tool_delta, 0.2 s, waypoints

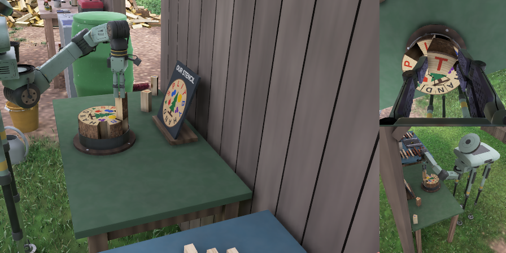R -258 527 1371, 0 100 0, -3 0 -100, 48. Base. Camera 775, 2 44 90, 100 -4 0

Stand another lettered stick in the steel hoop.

R499500518500500500494 B500500500
